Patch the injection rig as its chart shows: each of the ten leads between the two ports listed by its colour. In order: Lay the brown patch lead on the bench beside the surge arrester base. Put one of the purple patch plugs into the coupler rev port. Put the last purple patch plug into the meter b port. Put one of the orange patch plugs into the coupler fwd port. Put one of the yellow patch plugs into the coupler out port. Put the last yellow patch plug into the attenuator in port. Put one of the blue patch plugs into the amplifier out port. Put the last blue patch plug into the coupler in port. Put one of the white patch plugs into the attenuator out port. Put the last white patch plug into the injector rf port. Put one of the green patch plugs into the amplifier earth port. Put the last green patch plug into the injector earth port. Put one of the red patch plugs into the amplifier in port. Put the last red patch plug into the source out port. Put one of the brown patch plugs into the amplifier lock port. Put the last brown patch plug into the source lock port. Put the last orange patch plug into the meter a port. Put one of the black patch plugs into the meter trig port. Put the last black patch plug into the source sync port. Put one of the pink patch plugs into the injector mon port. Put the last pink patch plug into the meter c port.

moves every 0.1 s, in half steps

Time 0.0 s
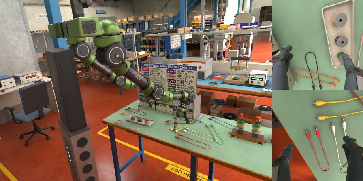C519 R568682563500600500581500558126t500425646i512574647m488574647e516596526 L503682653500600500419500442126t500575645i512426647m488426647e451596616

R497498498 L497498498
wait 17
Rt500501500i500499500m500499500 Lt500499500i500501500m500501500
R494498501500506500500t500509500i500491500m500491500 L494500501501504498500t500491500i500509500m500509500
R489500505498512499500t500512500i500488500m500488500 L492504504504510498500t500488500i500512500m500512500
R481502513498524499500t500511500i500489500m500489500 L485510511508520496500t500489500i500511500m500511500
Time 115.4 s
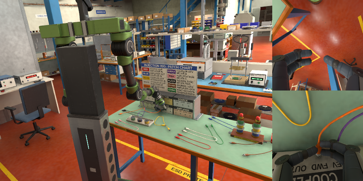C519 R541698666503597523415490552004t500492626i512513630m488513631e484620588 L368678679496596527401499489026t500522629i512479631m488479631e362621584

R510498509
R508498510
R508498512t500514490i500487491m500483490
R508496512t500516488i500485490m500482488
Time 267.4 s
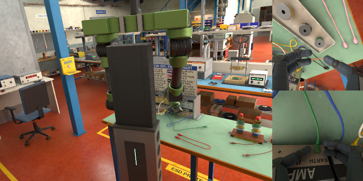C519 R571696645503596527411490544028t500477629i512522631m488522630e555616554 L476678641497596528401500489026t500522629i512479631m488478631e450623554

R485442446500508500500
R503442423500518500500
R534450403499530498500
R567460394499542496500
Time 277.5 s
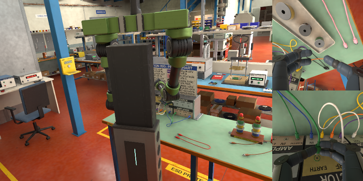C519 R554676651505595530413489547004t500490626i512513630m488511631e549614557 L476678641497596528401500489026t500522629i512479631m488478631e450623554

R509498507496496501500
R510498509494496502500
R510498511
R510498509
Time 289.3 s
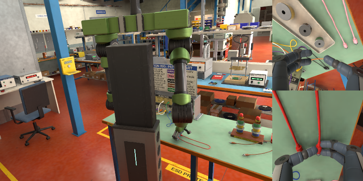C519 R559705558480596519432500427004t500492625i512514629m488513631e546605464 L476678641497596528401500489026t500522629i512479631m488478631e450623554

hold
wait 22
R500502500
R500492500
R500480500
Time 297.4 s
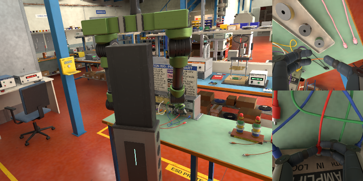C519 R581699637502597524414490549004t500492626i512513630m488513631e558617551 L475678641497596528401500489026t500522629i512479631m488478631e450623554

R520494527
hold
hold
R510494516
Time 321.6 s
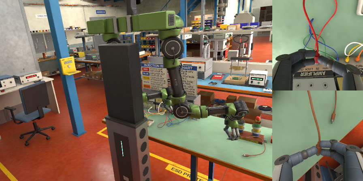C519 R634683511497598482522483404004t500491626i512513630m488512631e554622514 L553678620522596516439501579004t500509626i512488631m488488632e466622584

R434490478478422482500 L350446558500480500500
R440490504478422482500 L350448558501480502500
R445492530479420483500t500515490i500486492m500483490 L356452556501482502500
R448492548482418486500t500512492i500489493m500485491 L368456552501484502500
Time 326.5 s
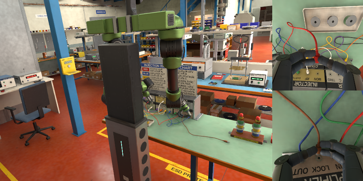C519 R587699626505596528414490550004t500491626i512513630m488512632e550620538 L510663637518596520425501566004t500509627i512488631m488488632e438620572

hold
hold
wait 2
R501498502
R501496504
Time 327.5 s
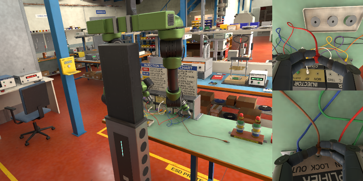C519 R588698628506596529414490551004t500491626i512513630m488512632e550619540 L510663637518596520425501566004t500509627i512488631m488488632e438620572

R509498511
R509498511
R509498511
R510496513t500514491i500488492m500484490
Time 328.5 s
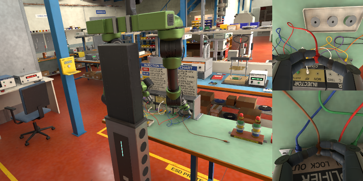C519 R589699630505596528414490551004t500492626i512513630m488513632e551618543 L509663637519596520425501566004t500509627i512488631m488488632e438621572

R514494517
R517494522
R520494525
hold
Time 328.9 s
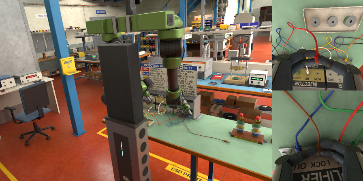C519 R590699631505596528414490551004t500492626i512513630m488513632e552618545 L509663637519596520425501566004t500509627i512488631m488488632e438621572

hold
R511494514
R505494506
R500496500
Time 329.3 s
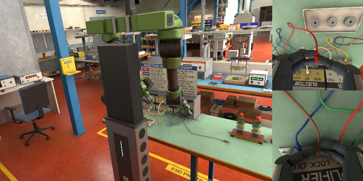C519 R590699631506596528414490551004t500492626i512513630m488513632e552618545 L509663637519596520425501566004t500509627i512488631m488488632e438621572

R496496495
R496498495
R496498495
hold
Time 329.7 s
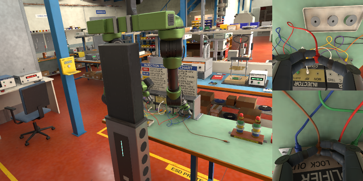C519 R590699631506596529415490551004t500492626i512513630m488513632e551618543 L510663638518596520425501566004t500509627i512488631m488488632e439621572

Rt500517487m500480487
Rt500514490i500487492m500483489
Rt500515489i500485491m500482488
Rt500517487i500484490m500480487
Rt500518486i500483489m500480486
R498498497t500512491i500488493m500485490
Rt500499499i500498498m500497496
Rt500488503i500507500m500507498
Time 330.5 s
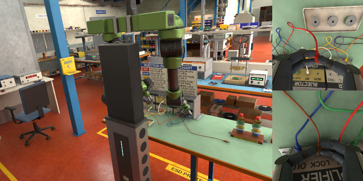C519 R590698631506596529415490551004t500491626i512513630m488512632e551618543 L510663637518596520425501566004t500509627i512488631m488488632e438620572

Rt500486504i500509501m500509499
R500498497t500485504i500510501m500510500
R502496499t500493502i500505501m500506501
R500490497t500496501m500502500
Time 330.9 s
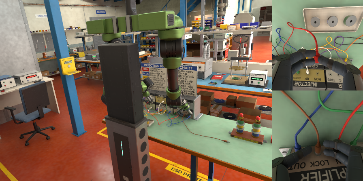C519 R590698631506596529414490551027t500478629i512522631m488522631e551618543 L509663637518596520425501566004t500509627i512488631m488488632e438620572

R498480494i500499500
R488464484
R478450469t500501500
R474438441500508500500 L506498495
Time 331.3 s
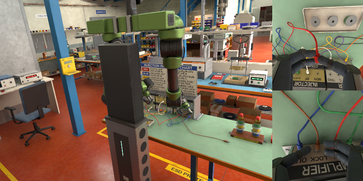C519 R588694629506596529415490551028t500476630i512521631m488522631e550619540 L510663638518596520425501566004t500509627i512488631m488488632e438620572

R482434412499518498500 L517496492502502499500
R507444385497536500500 L537494486500502497500
R535458369496550501500 L558492480499504496500
R560476362496562501500 L583490473498504494500
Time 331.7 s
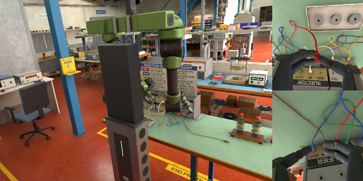C519 R588684613510596527424490564027t500477630i512521631m488522631e547622526 L514662636520596520425502567004t500509627i512488631m488488632e441621574

R575488363494568499500 L607488468498506494500
R587498364493572498500 L626488460497506492500
R591504366493572498500 L640490455497506492500
R594508366493574498500 L647494451497506492500
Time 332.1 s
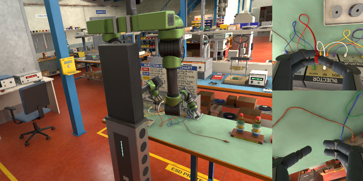C519 R602683591519596518453493588027t500477630i512521631m488522631e546623518 L534661630524595518428505569004t500509627i512488631m488488632e453623581

R594510366493574498500 L649498450497504492500t500485489i500515490m500517489
R592514367493574498500 L649504450495504494500t500483488i500517489m500518488
R593518369493572498500 L649510450t500481486i500518488m500520487
R592524370493572498500 L650516452495502496500
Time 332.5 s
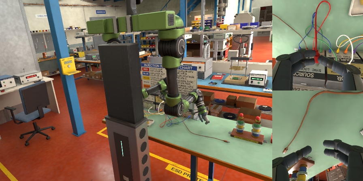C519 R617685569524597506492496600027t500477630i512521631m488522631e546623518 L558661622527595516429508570004t500509626i512488631m488488632e472622585

R592530370493572498500 L649522457494500499500
R585536375493568498500 L639532470
R580540384495564496500 L625542488496498501500
R567538400495554496500 L596550509
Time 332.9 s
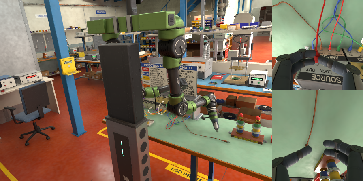C519 R631691549525597494531498595027t500477630i512521631m488522631e552622521 L582667617527595514429510570003t500509626i512488631m488488632e494615587

R554532417496546498500 L567550524
R538522438496534498500 L538544529
R525514458499524498500 L518532526
R512508476499514498500 L505518516
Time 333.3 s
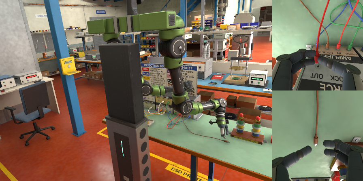C519 R639696537523596486551500586027t500477630i512521631m488522631e559621523 L591674621526596513429510569003t500509626i512488631m488488632e504610589

Lt500484488i500516489m500518488
R499500496 Lt500487491i500513491m500515490
L498500501m500515491
hold
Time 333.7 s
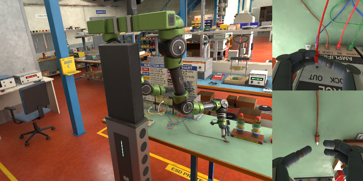C519 R640696535523596485553500584027t500477630i512521631m488522631e560621523 L592675622527596513429510570004t500509626i512488631m488488632e504609590

R497498500
hold
hold
hold
R496496501
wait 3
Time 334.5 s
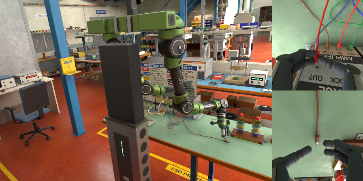C519 R640696536523596485553500585027t500477630i512521631m488522631e560621523 L592676622527596513429510570004t500509626i512488631m488488632e505609590

L498498501497500502500
L501496504494500505500
L503494508491500507500
L507494509491500507500
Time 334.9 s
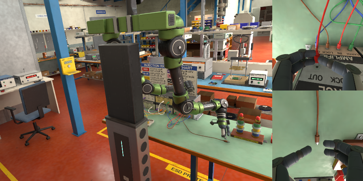C519 R640696536523596485553500585027t500477630i512521631m488522631e560621523 L593675623524597510429511569004t500509626i512488631m488488632e506608591

L507496509492500506500
L506496511
L507496512
L505498514
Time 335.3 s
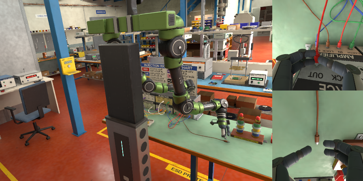C519 R640696536523596485553500585027t500477630i512521631m488522631e560621523 L594675624522597507428511569004t500509626i512488631m488488632e510606592

L506498511
L507496512t500486491i500514491m500516490
Lt500484489i500516490m500518489
Lt500482486i500518488m500520487
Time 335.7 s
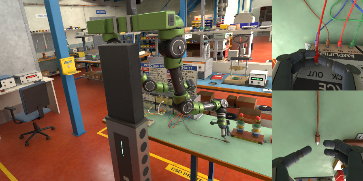C519 R640696535523596485553500585027t500477630i512521631m488522631e560621523 L595675625521597507428511569004t500509627i512488631m488488632e512604593

Lt500481485i500518487m500520486
hold
hold
hold
hold
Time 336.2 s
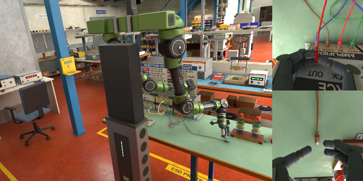C519 R640696536523596485553500585027t500477630i512521631m488522631e560621523 L595675626522597507428511569004t500509626i512488631m488488632e512604593

L505494509
L508494514
L513492520
L516492523
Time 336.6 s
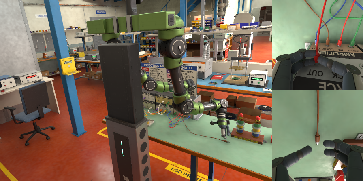C519 R640696535524596486553500585027t500477630i512521631m488522631e560621523 L595675626521598506428511569004t500509626i512488631m488488632e513603594

hold
L515492519
L510492513
L502494506
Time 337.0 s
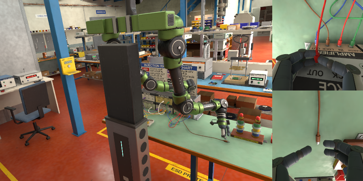C519 R640696535524596486553500585027t500477630i512521631m488522631e560621523 L596675626521598507428511569004t500509626i512488631m488488632e514603594

L497496500
L494496495
L492496493
hold
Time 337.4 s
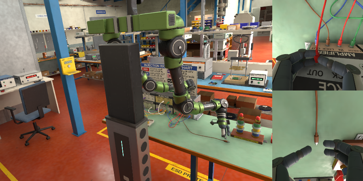C519 R640696536523596485553500585027t500477630i512521631m488522631e561621523 L595675626522597507428511569004t500509626i512488631m488488632e512604593

hold
hold
hold
hold
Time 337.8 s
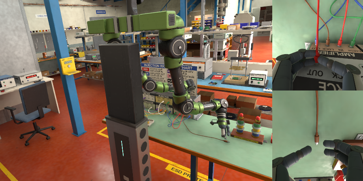C519 R640696536523596485553500585027t500477630i512521631m488522631e560621523 L595675626522597507428511569003t500509626i512488631m488488632e512604593

hold
hold
hold
hold
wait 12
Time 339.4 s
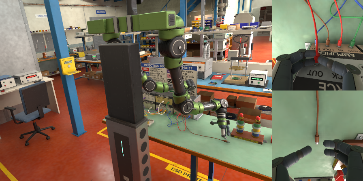C519 R640696536523596485553500585027t500477630i512521631m488522631e560621523 L595675626522597507428511569003t500509626i512488631m488488632e512604593

hold
hold
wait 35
R496506501500504500500 Lt500483488i500517489m500519488
R496514501500508500500 Lt500482486i500518488m500521486
